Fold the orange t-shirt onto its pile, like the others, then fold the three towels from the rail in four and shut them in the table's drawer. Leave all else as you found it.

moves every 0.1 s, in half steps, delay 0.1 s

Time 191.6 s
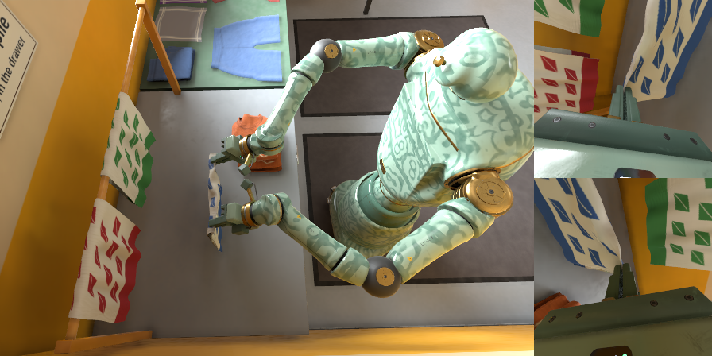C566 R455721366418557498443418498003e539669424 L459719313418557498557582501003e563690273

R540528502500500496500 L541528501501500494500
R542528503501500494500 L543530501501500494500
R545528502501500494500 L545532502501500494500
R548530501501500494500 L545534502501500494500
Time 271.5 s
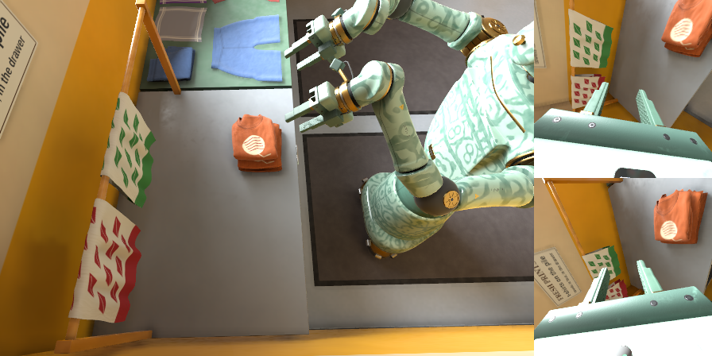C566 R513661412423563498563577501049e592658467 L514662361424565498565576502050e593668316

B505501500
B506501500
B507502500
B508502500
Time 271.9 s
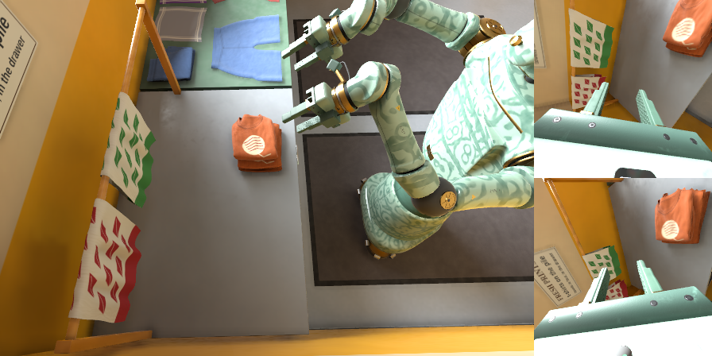C566 R511661412423563498563577501049e590658467 L511662361424565498565576502050e591668315

B509502500
B510502500
B511502500
B512502500
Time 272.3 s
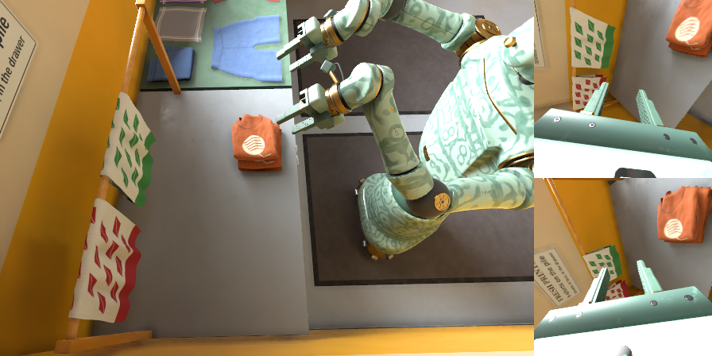C566 R507661411423563498563577501049e585658466 L507662360424565498565576502050e587668314

B514503500
B515503500
B515503500
B516503500
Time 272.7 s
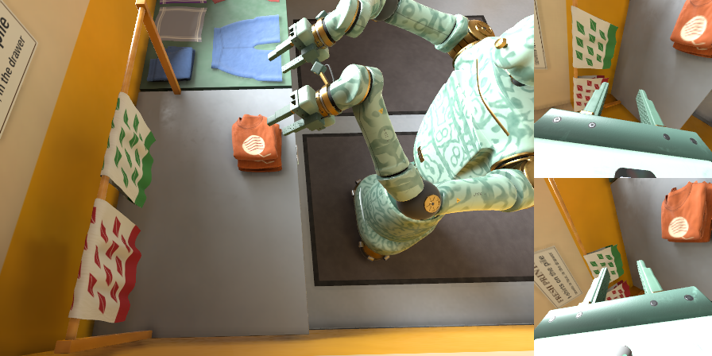C566 R501661409423563498563577502049e579658464 L501662358424565498565576502050e580668313

B517504500
B518504500
B519504500
B519504500
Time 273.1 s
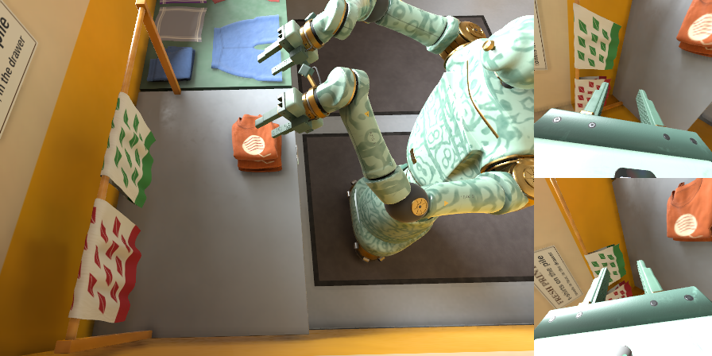C566 R494661407423563498563577501049e572658462 L494662356424565498565576502050e573668311

B520504499
B521504499
B521504500
B521504501
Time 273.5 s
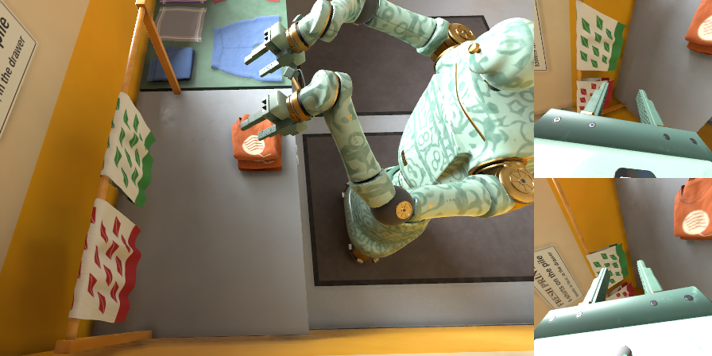C566 R485661406423563498563577501049e563658461 L485662355424565498565576502050e564668309

B522505500
B523505500
B523505500
B523504500
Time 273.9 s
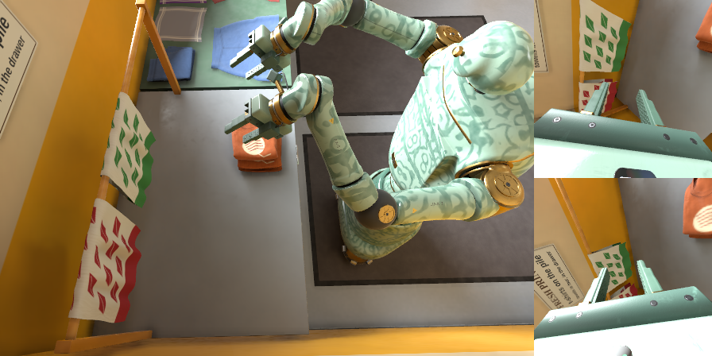C566 R475661403423563498563577501049e553658458 L475662352424565498565576502050e554668307

B523504500
B524505500
B524505500
B523505500
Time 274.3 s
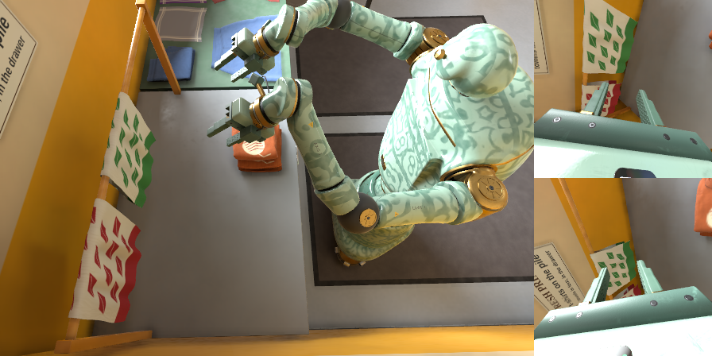C566 R465661401423563498563577501049e543658456 L465662350424565498565576502050e544668305

B523505500
B524505500
B524505500
B523505500
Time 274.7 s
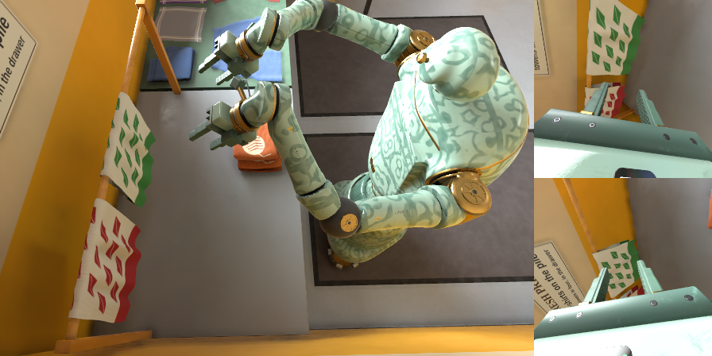C566 R455661399423563498563577501049e533658453 L455662348424565498565576502050e534668302

B523504500
B522504500
B522505500
B522505499
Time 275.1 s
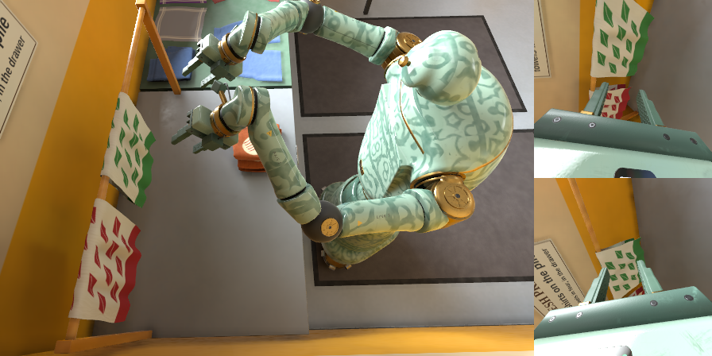C566 R445661397423563498563577501049e523658451 L445662345424565498565576502050e524668300

B521504500
B521504500
B520504500
B519504500
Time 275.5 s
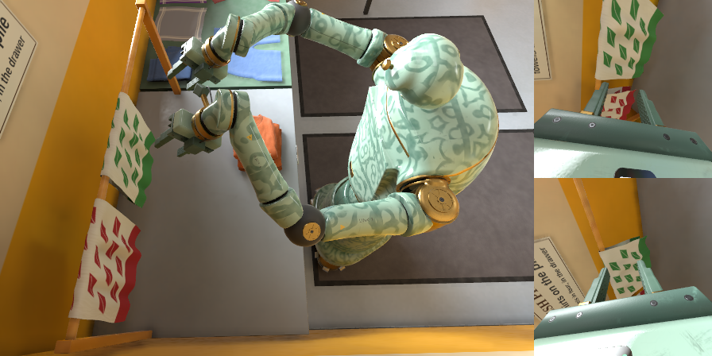C566 R435661394423563498563577501049e514658449 L435662343424565498565576502050e515668298

B519504500
B518504500
B517503500
B516503500
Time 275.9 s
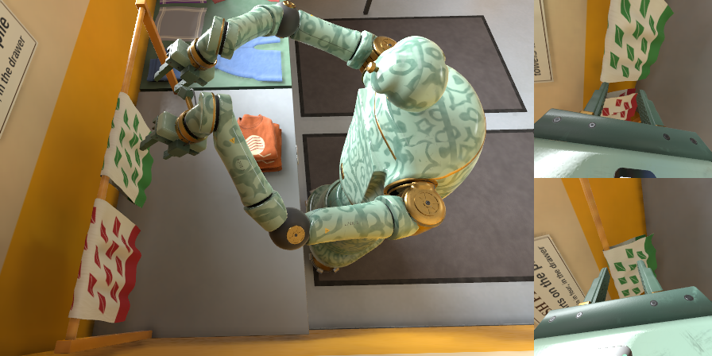C566 R427661392423563498563577501049e506658447 L427662341424565498565576502050e507668296

B516503500
B515503500
B513503500
B512503500
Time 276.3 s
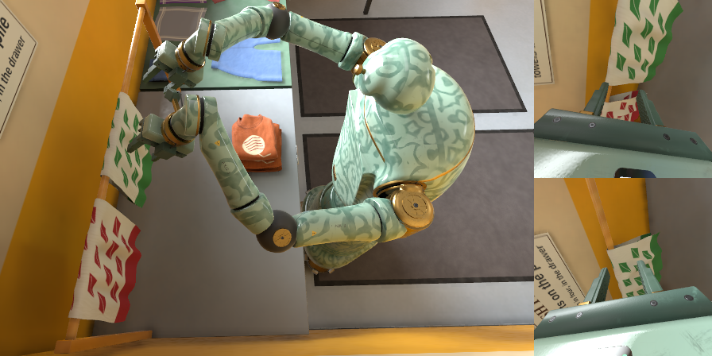C566 R421661391423563498563577501049e500658446 L421662340424565498565576502050e501668294

B512502500
B511502500
B509502500
B508502500
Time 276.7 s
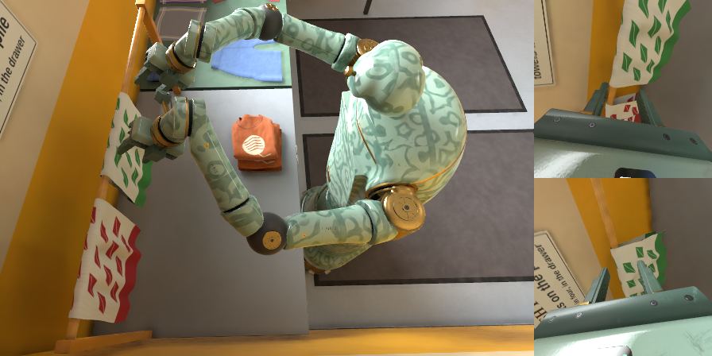C566 R416661390423564498563577501049e495658445 L417662339424565498565576502050e496668293

B507501500
B506501500
B505501500
B504501500
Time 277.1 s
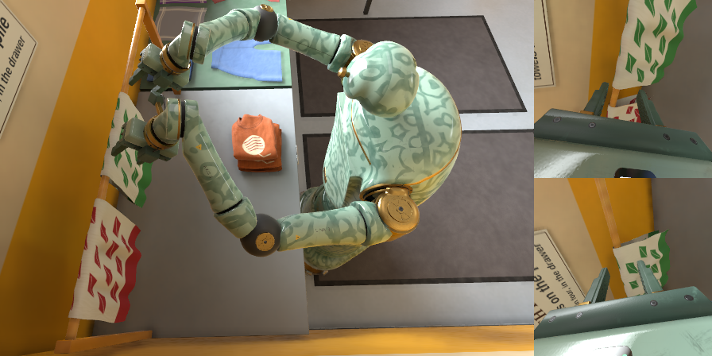C566 R414661389423563498563577501049e493658444 L414662338424565498565576502050e493668293

hold
hold
hold
hold
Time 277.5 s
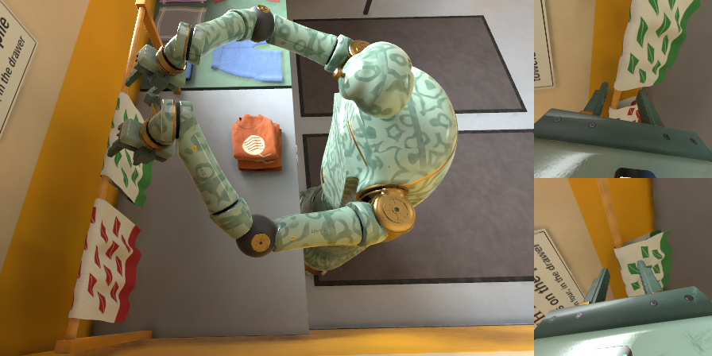C566 R412662389423564498564577501049e492658444 L412662338424565498565576502050e493668293

hold
hold
hold
hold
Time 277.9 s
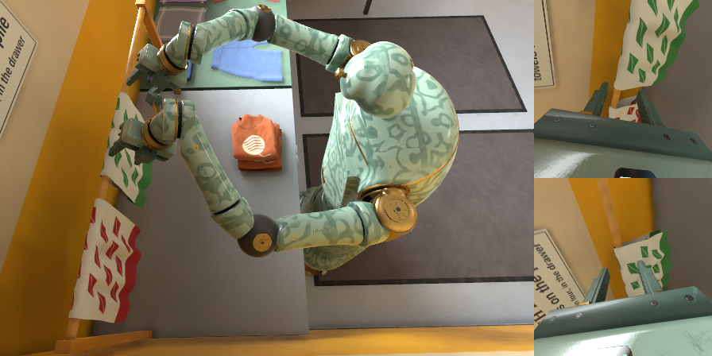C566 R413661389423563498563577501049e492658444 L413662338424565498565576502050e493668293

R495506498 L496506498
R485510495 L488510497500500500497
R479514493 L482514496
R475516491 L477516497
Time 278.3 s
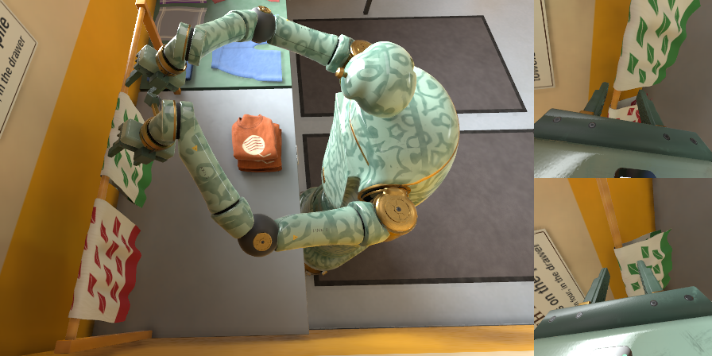C566 R410663388423564498564577501049e491659442 L410664337424565498565576502047e493668294

R473520492500500500500 L477518497
R472522494500500500497 L476520496
R471522496 L475522498
R473522497500500500496 L475522498499500502495
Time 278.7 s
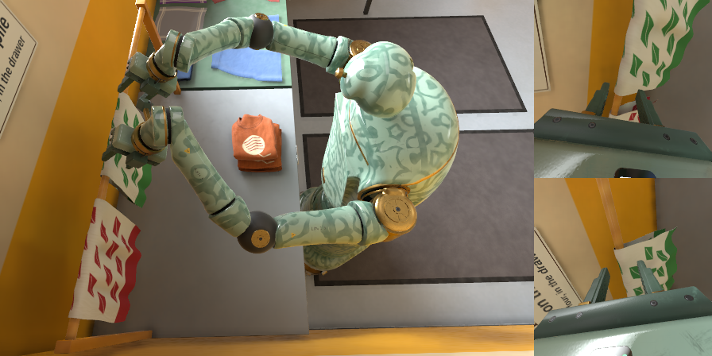C566 R404667387423564498564577501046e490662437 L405667337424565498565576502047e492670296

R475522498 L477522499
R477520499 L480520500
R480518500 L485516500
R487516501 L489514500
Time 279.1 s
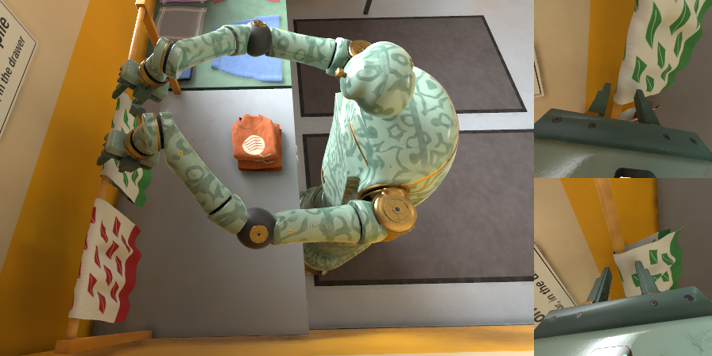C566 R397672387423564498564577501042e489664433 L399672337424564498564576501042e492671298

R494510499 L496508500
L500502500
L503500499
hold
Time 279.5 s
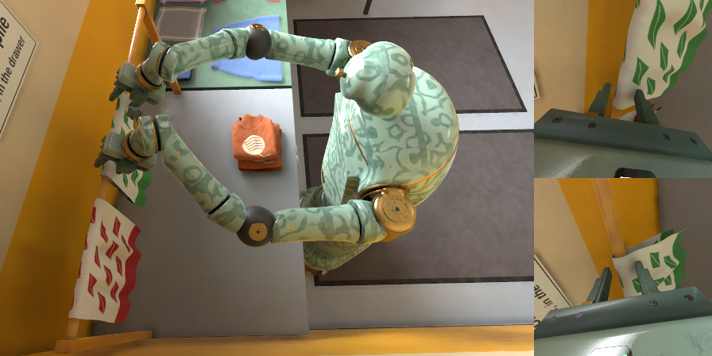C566 R396673387423564498564577502042e489664432 L398673337423564498564577501042e492671299

hold
hold
hold
L504500500
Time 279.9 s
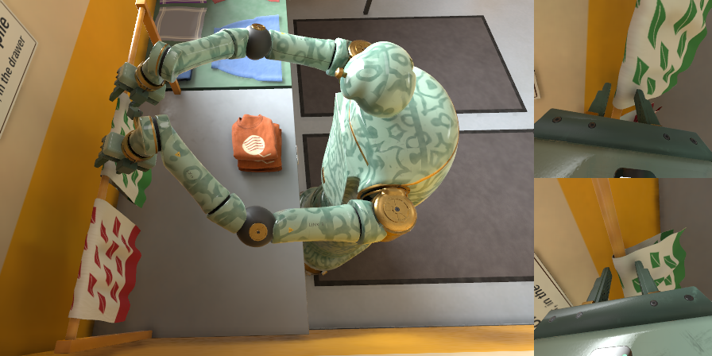C566 R396673387423564498564577501042e489664432 L398673337423564498564577501042e492671299

hold
hold
hold
hold
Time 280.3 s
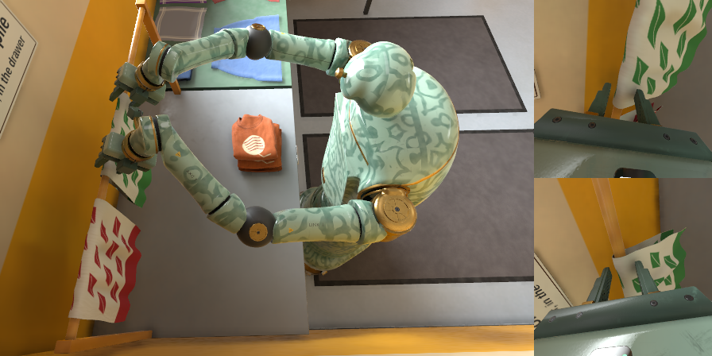C566 R396673387423564498564577501042e489664432 L398673337423564498564577501042e492671299

hold
R504502500500502500497 L502500501500502500497
hold
R503500499500500500497 L503500499500500500497
hold
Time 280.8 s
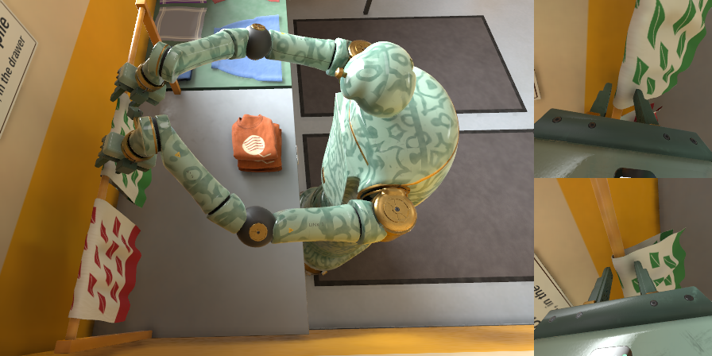C566 R396673387423564499564577501036e489664432 L398673337424564499564576501036e492671299

R502500501500500500497 L504502502500500500497
hold
R502502501500500500497 L503502499500500500497
L503500499
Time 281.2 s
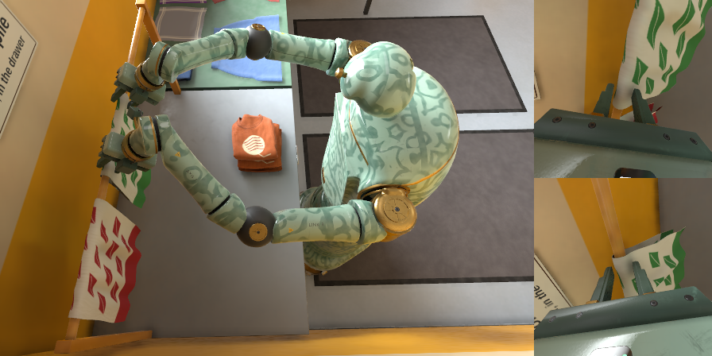C566 R396673387423564499564577501030e489664432 L398673337424565499565576501030e492671299

R503500499500500500497 L503500499500500500497
hold
R504500500500500500497 L503500499500500500497
hold
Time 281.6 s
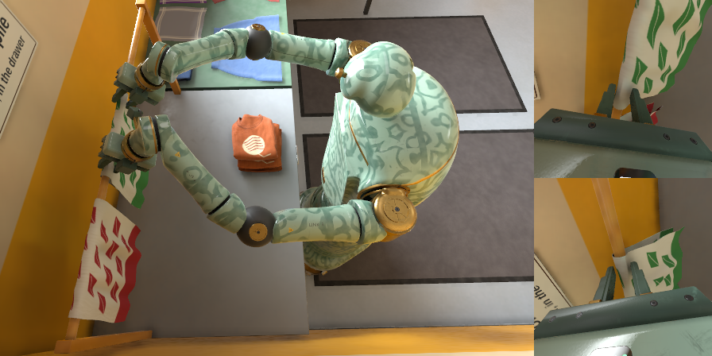C566 R396673387424564499564576501025e489664432 L398673337424565499565576501024e492671299

R502502501500500500497 L502502501502500501497
hold
R502500501500500500497 L503502499500500500497
hold
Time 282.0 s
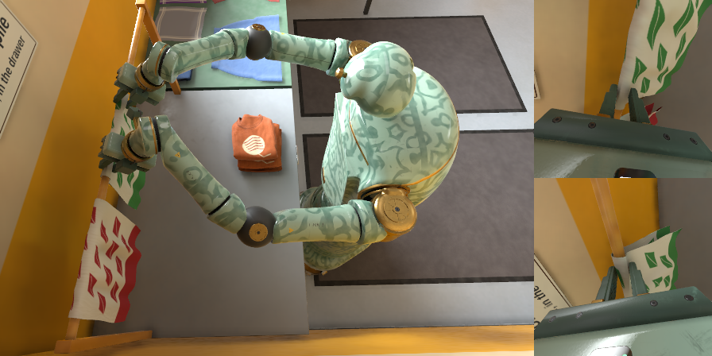C566 R396673387424565499565576501021e489664432 L398673337423564499564577501021e492671298

L502502501500500500490
L502502501500500500497
hold
R500500500
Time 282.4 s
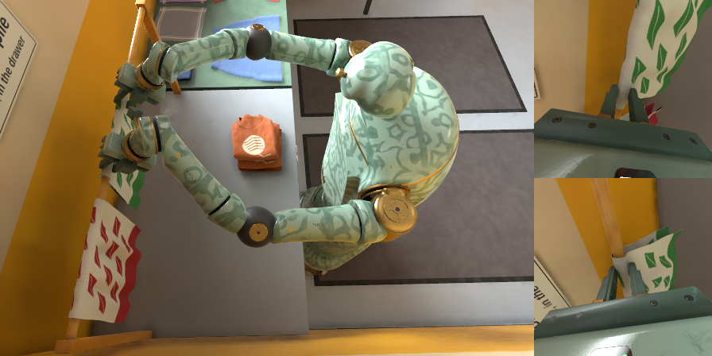C566 R396673387424565499565576501021e489664432 L398673337423564499564577501021e492671299

hold
hold
hold
hold
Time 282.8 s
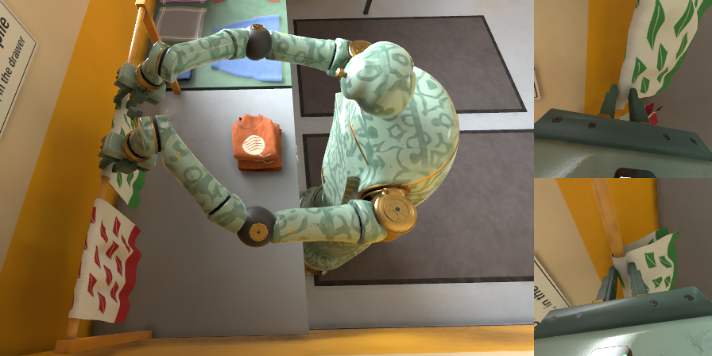C566 R396673387424565499565576501021e489664432 L398673337423564499564577501021e492671299

hold
hold
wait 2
R502498501500500504500 L504502500
L504500500
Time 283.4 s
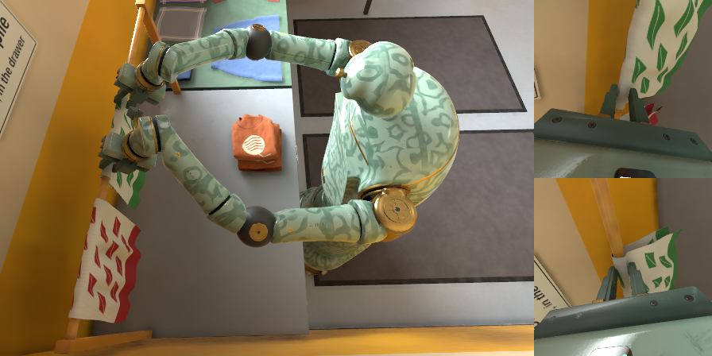C566 R396673387424564499564576501021e489664432 L398673337423564499564577501021e492671298

R502498501
R504496500 L506500501
L506498501
R504496500499500502497
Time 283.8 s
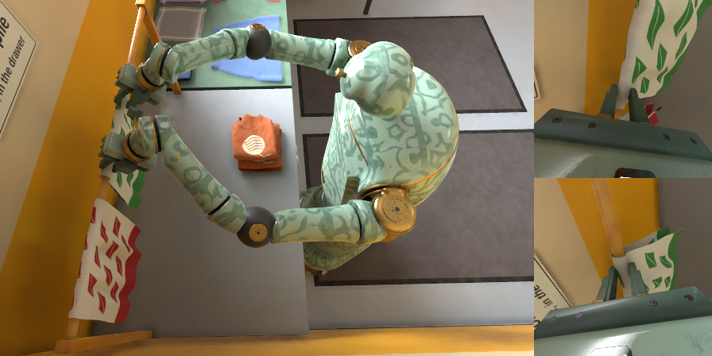C566 R396673387423564499564577501021e489664433 L399673337423564499564577501020e492671298

L506498501
R506494501 L508498501
L509498500
R506494501 L507498499
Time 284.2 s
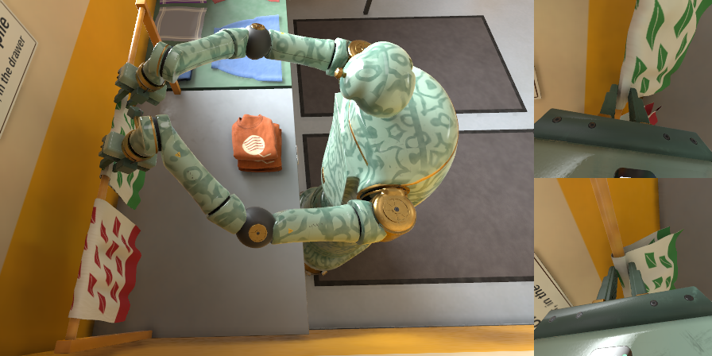C566 R397673387423564499564577501020e489664433 L399672337423564499564577501019e492671298

L505500498500500500497
hold
R504498500 L503502499500498500497
R504496500 L504500500
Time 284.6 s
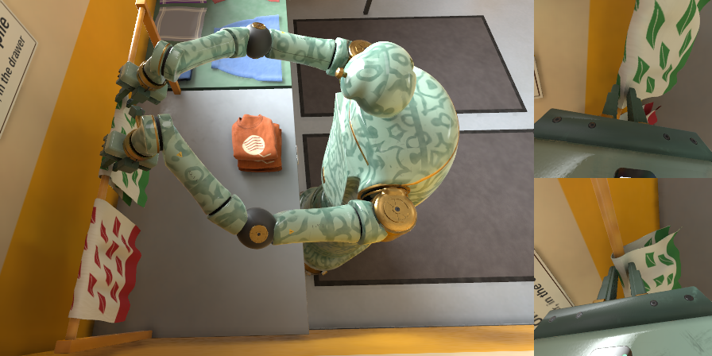C566 R397672387423564499564577501020e489664434 L400672337423564499564577501015e492671298

R503498499500500500497 L504500500500500500497
R503502499
R503500499 L503500499500500500497
R502500501499500502497
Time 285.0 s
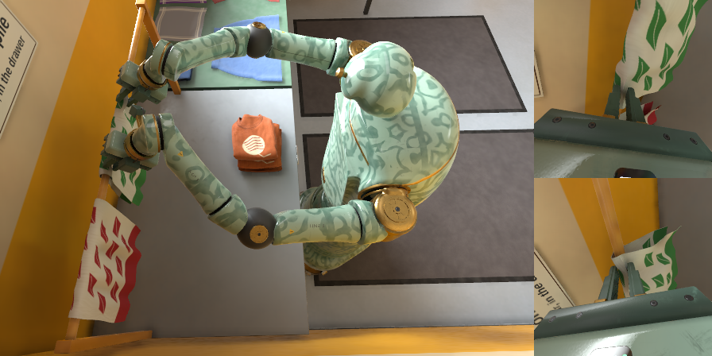C566 R398671387423564499564577501016e489664434 L400671337423564499564577502011e492671297

R503500499 L503502499500500500497
R502502501500500500497
hold
R502502501500500500497 L498498499
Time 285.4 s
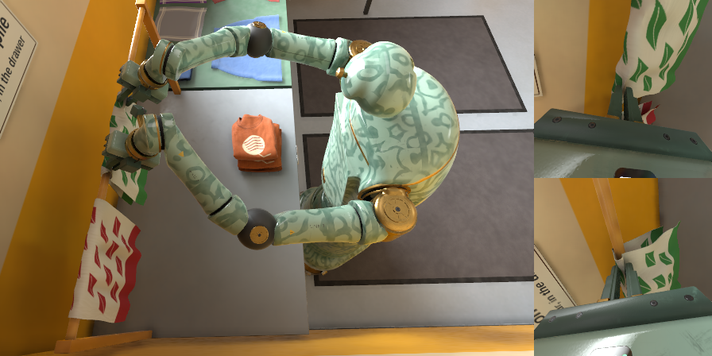C566 R398671387423564498564577501011e489664434 L401671337424565499565576502006e492671297

hold
R498502499500500500497
hold
hold
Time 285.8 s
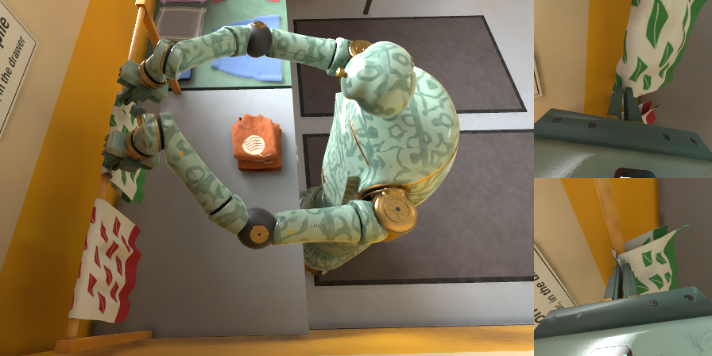C566 R398670387423563499563577501003e489663434 L401671337424565499565576502003e492671298

L498502499499500502497
hold
R500508500500500500507
hold
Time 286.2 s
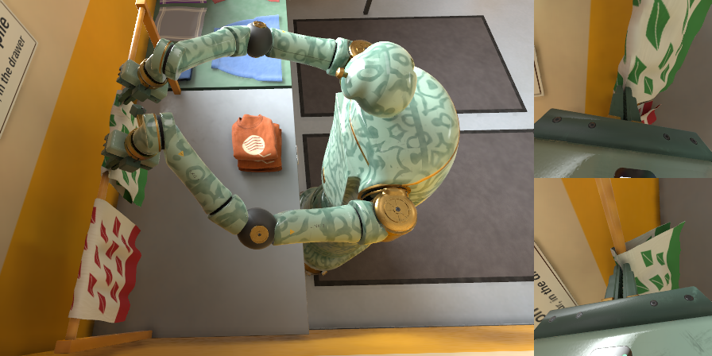C566 R398670387422563499563578501003e489663434 L401671337423564498564577502003e492671297

R502508501501500498490
R504504502 L503500499
R506500501 L504496500
R509496500499500497500 L508490501
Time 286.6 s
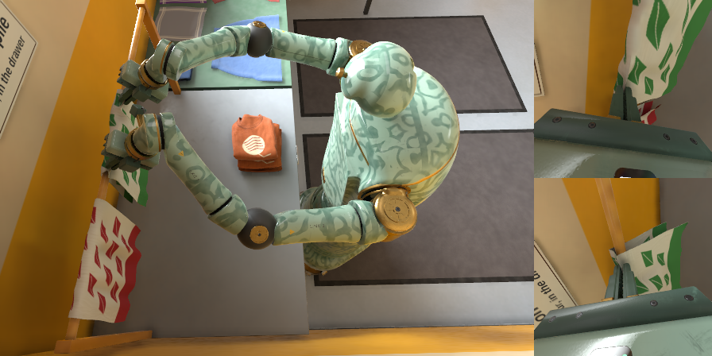C566 R399670387422563499563578502003e489663434 L401671337423564498564577502003e492671297

R513490501 L513486501
R517484501 L515484500
R517482501 L515482500
R517482501 L513482499
